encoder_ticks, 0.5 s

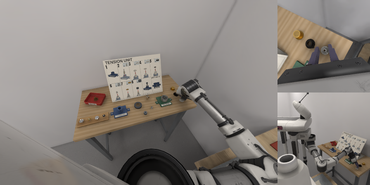R joints 69 80 -86 114 55 -79 -123, 802 -115 43, 55 -11 -83, -20 -98 0, 30. Torso joints 642. Base. Head 21 45. Camera 246 29 555, 66 25 -71, 36 -93 0
2830,2963,1072,3349,2673,1154,650,30,642,0,0,2048,2288,2562

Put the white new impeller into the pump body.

2830,2953,1058,3346,2657,1163,651,30,642,0,0,2048,2288,2562
